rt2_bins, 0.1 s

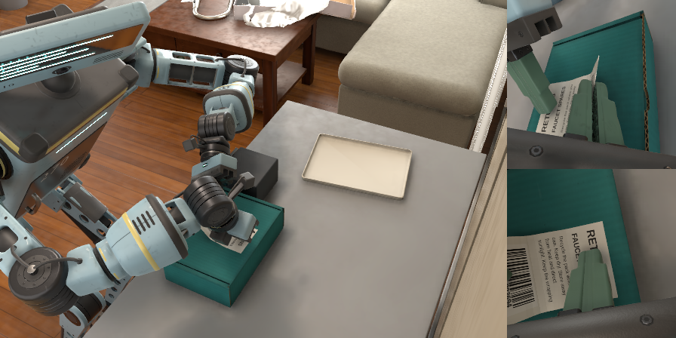R 598 -8 81, 3 49 -87, 100 0 3, 0. L 516 2 100, 38 -81 -45, -76 1 -65, 2. Base. Camera 1009 -694 949, -37 67 -65, 88 47 -2

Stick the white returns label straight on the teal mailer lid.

0 128 128 128 128 128 128 255 123 132 132 128 128 128 222 128 128 128
